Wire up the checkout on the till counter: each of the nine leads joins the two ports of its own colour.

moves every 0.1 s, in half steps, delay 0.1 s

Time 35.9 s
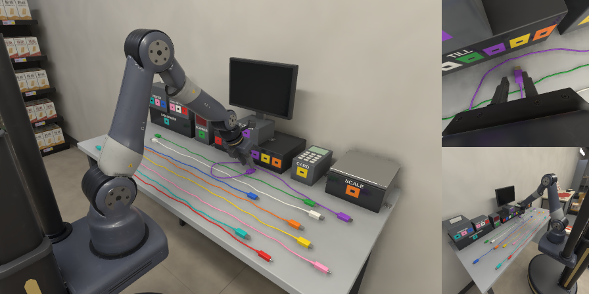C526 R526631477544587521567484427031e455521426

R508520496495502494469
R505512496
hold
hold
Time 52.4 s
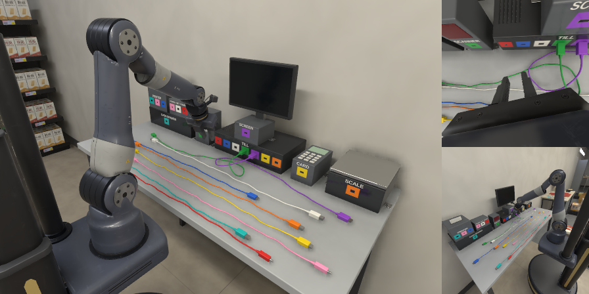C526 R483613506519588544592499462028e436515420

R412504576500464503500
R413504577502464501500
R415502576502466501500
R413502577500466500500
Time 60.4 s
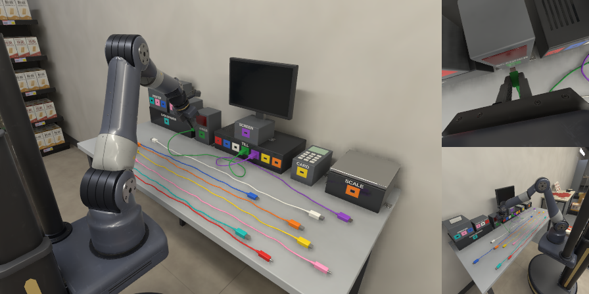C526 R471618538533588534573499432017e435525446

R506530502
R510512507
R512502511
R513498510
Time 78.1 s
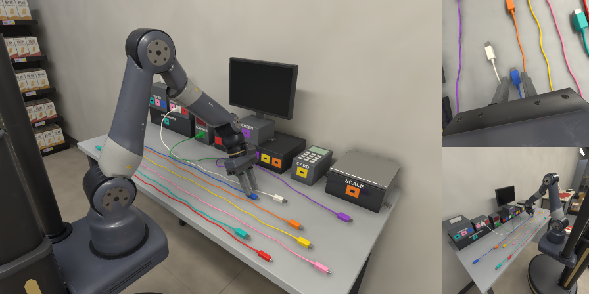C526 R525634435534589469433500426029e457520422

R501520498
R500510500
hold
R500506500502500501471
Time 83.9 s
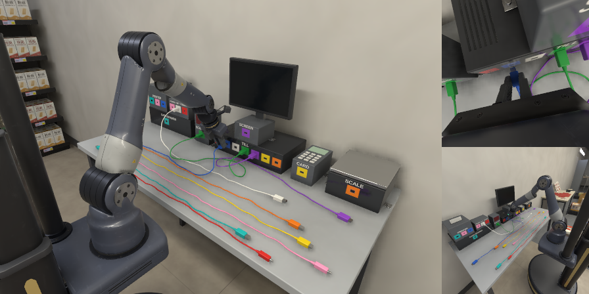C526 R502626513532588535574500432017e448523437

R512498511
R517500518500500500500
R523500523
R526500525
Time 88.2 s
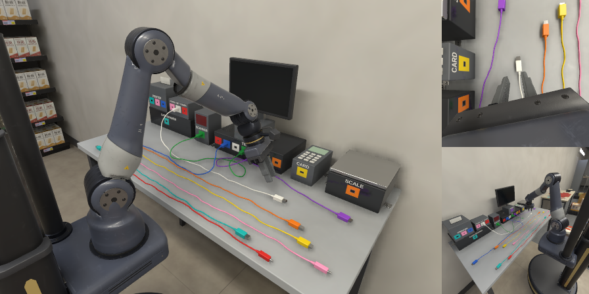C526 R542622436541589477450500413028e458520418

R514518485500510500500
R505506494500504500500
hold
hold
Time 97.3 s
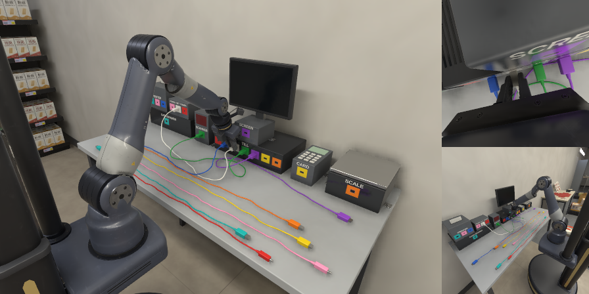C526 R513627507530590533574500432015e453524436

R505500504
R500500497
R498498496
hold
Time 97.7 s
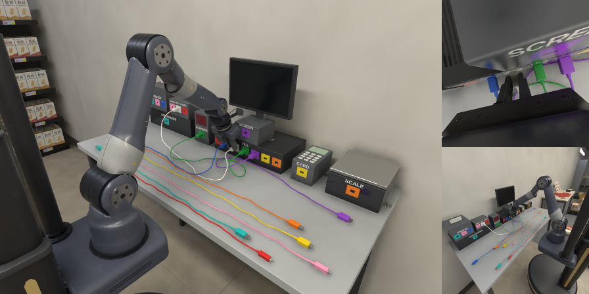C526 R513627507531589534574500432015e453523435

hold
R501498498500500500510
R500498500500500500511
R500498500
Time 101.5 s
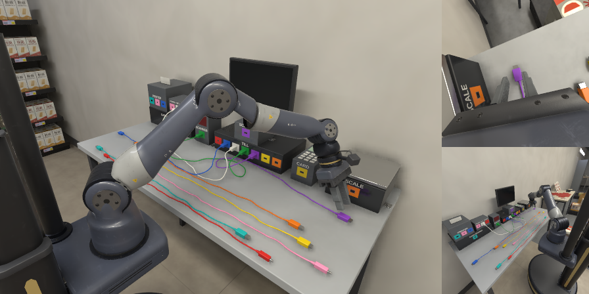C526 R590628410531588465426499433030e494545415

R501524488
R501528488
R500524493500498500500
R501522496
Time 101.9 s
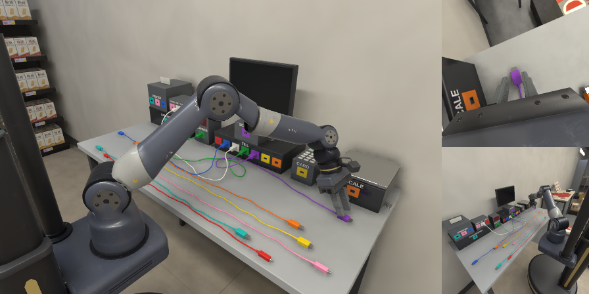C526 R590633408532588466426500432030e495547414

R500518497
R498510499
hold
R498498499
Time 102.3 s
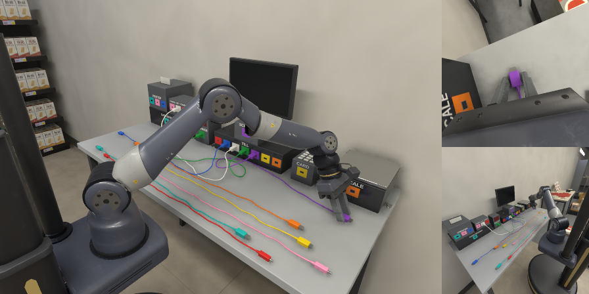C526 R590636408532588466427500432030e496548414

R498498499500500500470
hold
hold
hold
hold
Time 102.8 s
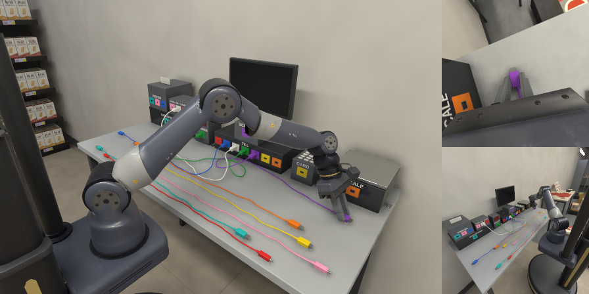C526 R590636408532588466427500432020e497548414

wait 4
R498494499
R497470500501496498500
R492442504501488498500
R471424518500478500500
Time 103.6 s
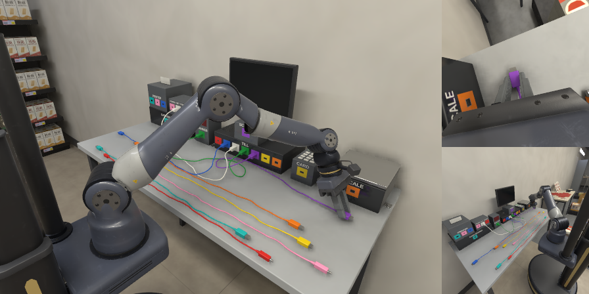C526 R590630408534588467430501429020e494545413

R449422537500468500500
R433434552500462500500
R424448563502460501500
R422458569502458501500
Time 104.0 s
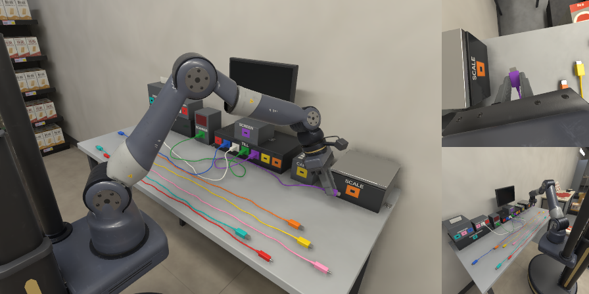C526 R579617417541588476448501414020e482533413

R421460571500458500500
R421460573500458500500
R423462575502458501500
R423462575502458501500
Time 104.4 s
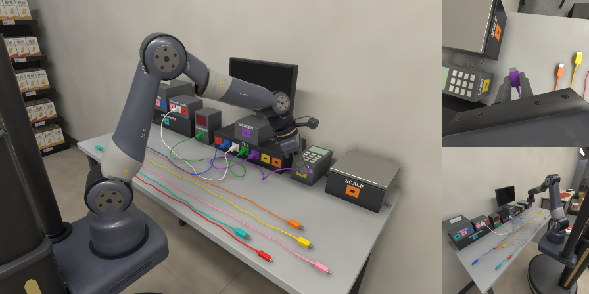C526 R562608433546588490478501402020e465522414

R421462573500458500500
R423462575500458500500
R423462575502458501500
R423462575502456501500
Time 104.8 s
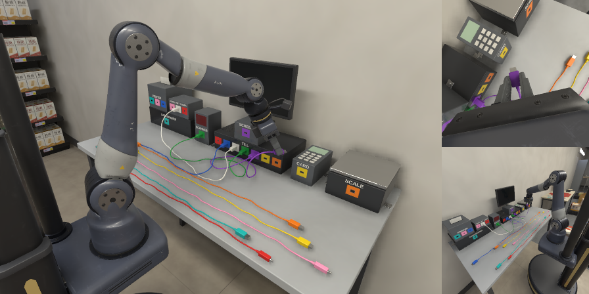C526 R545600450547588505510500401020e449516412

R425462576500456500500
R427464580500456500500
R430466585500456503500
R441472593500456503500
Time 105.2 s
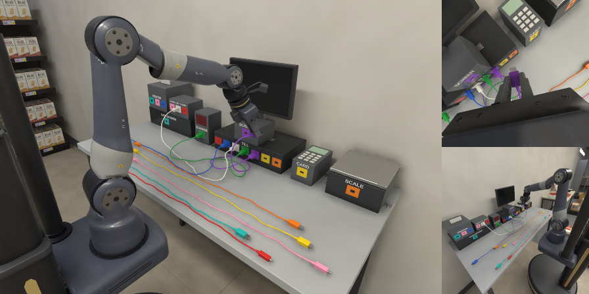C526 R526591470542588522546500411020e437513409

R454478600502456501500
R468488591502462501500
R482494577500470500500
R492498550500480500500
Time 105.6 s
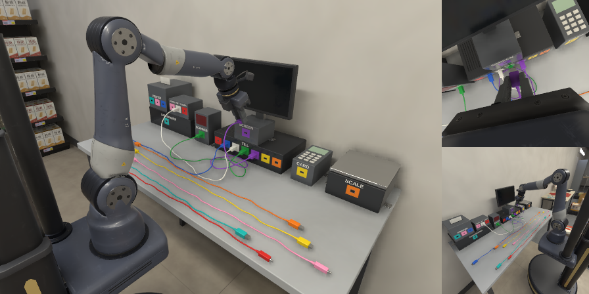C526 R519588488534588532568500427020e439514413

R497500528502490501500
hold
hold
R500498497501500498500
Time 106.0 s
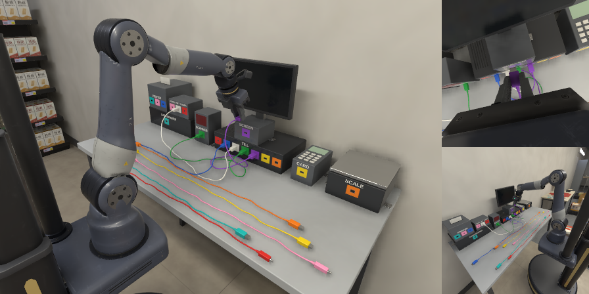C526 R518588494532588535573501432020e441515416

hold
hold
hold
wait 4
R500520500
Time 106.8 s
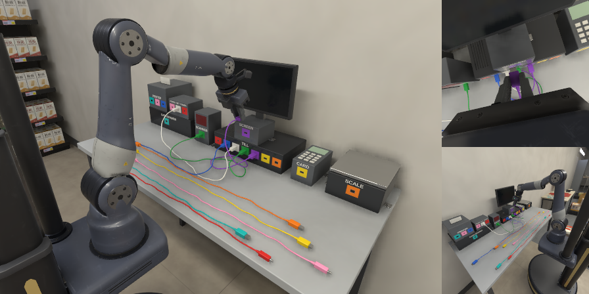C526 R518588493532588535573500432020e441515416

R500542500500498500500
R500562500
R501570498
R503558500
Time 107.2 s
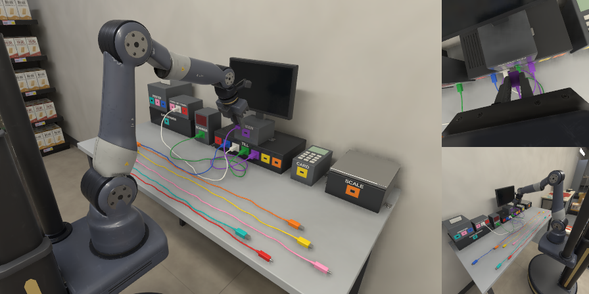C526 R518601494532588535574500432020e444516419

R503540502
R507520508
R512506511
R512502511
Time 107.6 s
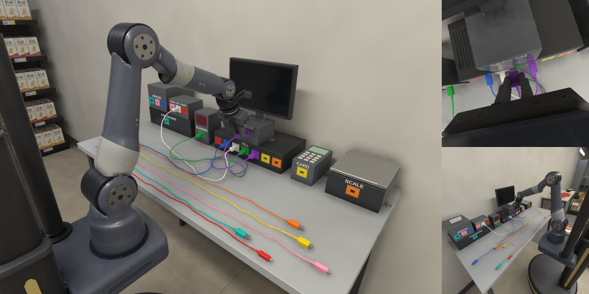C526 R519606495532588535574500432020e446517421

R510500510
R513498513
R517500518
R521500521500500500500
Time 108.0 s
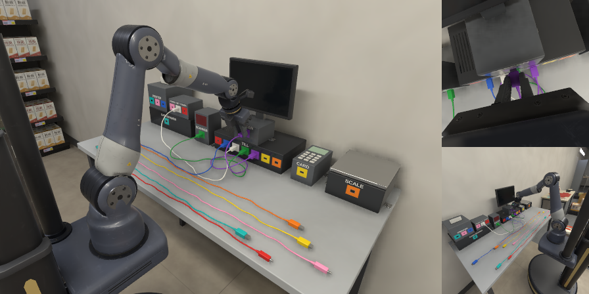C526 R521607497531588535574500432020e449518424

R525500527
R521500521
hold
R516500515
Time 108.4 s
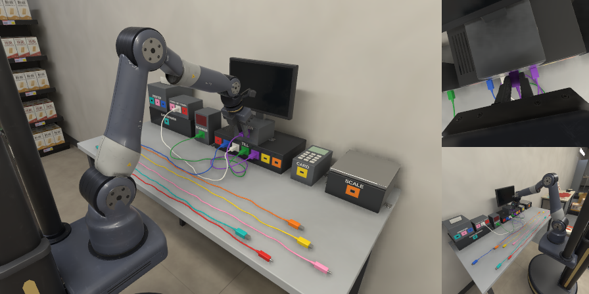C526 R522606498530590533574500432020e451519426

R510500510
R503500502
R498500496504500495500
R498500496
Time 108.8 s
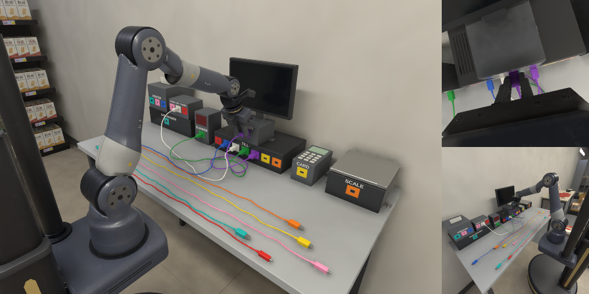C526 R522607498532588535574500432020e449519424

hold
hold
R500498497500500500510
R501498498500500500511
R500498500
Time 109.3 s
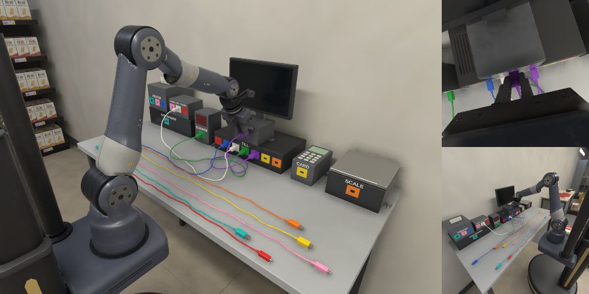C526 R522607498532588535574500432023e449518424

R498498499
R496492495
R491482488
R477460470500502500500
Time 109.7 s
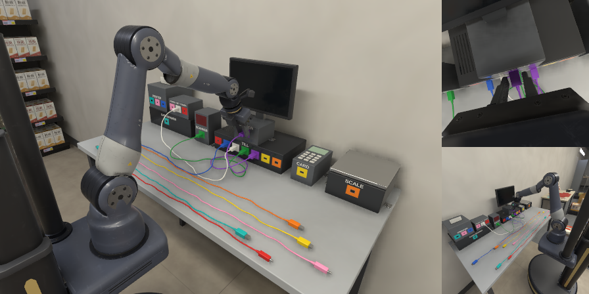C526 R522606498532588535574500432031e449518424

R466444449500508500500
R460452424500518500500
R457472404500526500496
R462490395499534502500
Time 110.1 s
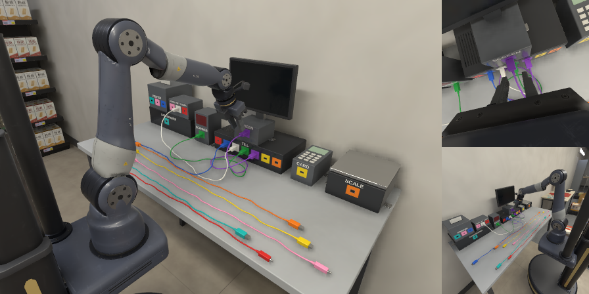C526 R515597487535588533569500428031e439514414

R469500389499540502500
R489512386499544502500
R512520389500548500500
R537528392500552500500
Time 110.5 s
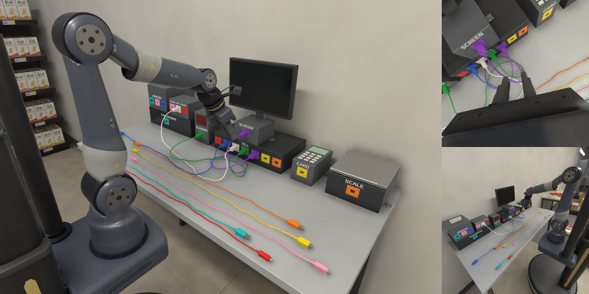C526 R509596464542588522546500411027e426512401

R554532400497552500500
R566536404497552500500
R566536410499550502500
R568536408500550500500
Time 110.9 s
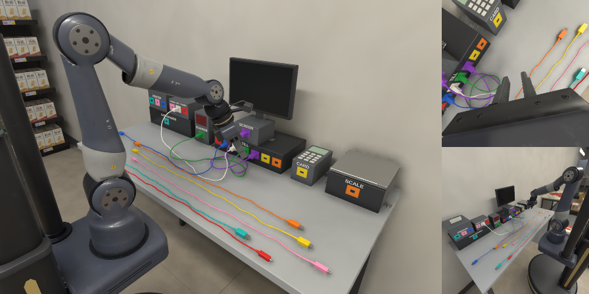C526 R519603442547588505509500400027e427512401

R566536410498550499500
R566536410498550499500
R567540413498550499500
R566548417498550499500
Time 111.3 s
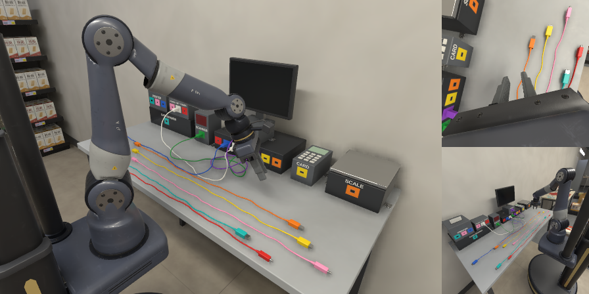C526 R533611422545588487472500404027e440513405

R565556424500546500500
R555554441500538500500
R543548457498530499500
R528534473498520499500
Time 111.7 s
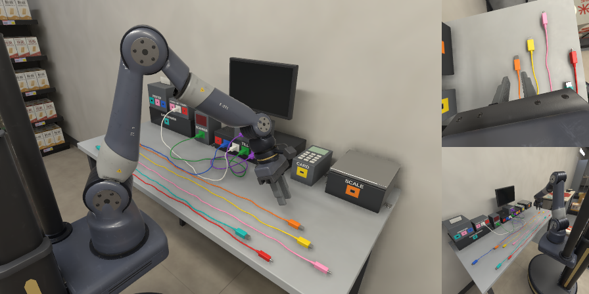C526 R547623405537589472439500420027e462520408

R515518487500510500500
R505508494500504500500
hold
hold
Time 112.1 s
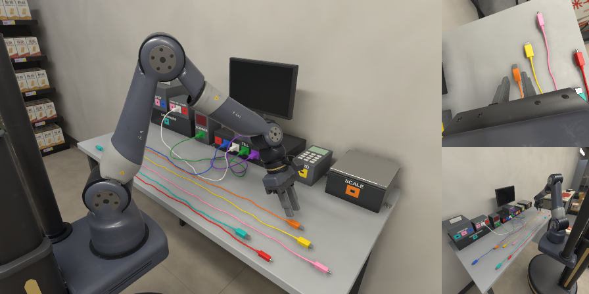C526 R550627402535588469434500425027e465522408

hold
hold
R504514495500504500500
R506530492500506500500
R506534492500504500500
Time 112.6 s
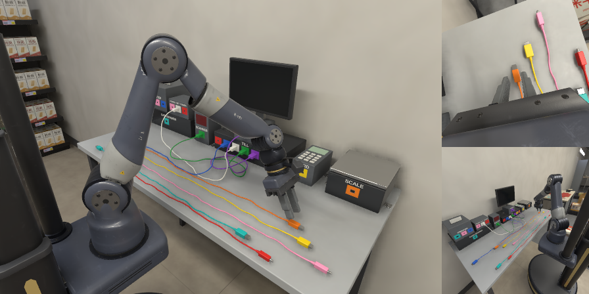C526 R551629401534588468432500426027e467522408

R504528495
R502524497500502500500
R501520498
R501510498
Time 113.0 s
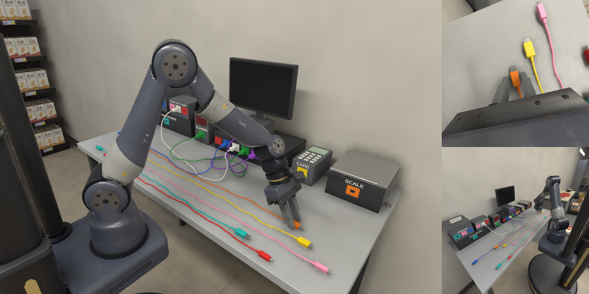C526 R552636400534588467431500428027e472525409

hold
R498500499
R497500500500500500473
hold
hold
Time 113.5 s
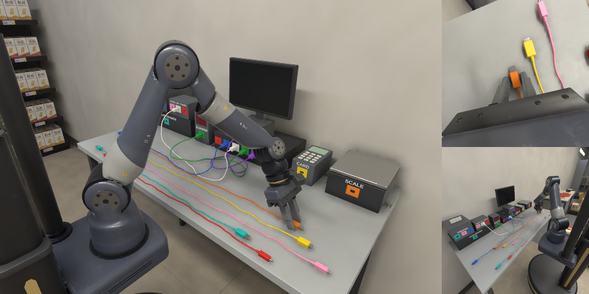C526 R552636400534588468431500428027e473526409

hold
hold
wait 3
R500478497501496498500
R499454494501490498500
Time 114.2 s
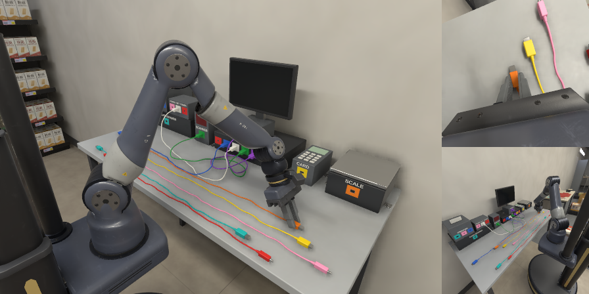C526 R552636400534588468431500427015e471525408

R494432475500480500500
R489424452500468500500
R485438431500458500500
R487456422500452500500
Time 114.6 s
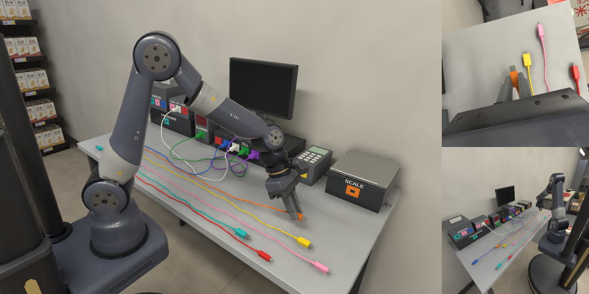C526 R550622393540588475446500416015e458518401

R504468445500448500500
R527472478498446499500
R550476513498444499500
R565480540498444499500
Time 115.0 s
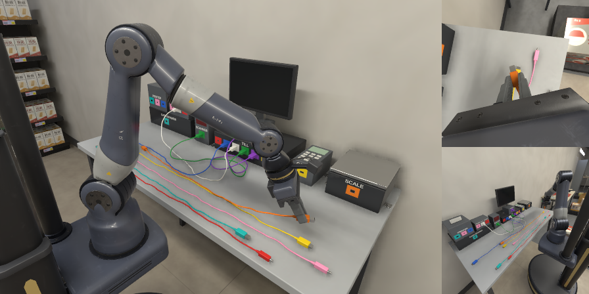C526 R551615383546588490478500403015e455517397

R578482559500444500500
R582486570500444500500
R585486577500444500500
R585486577500446500500
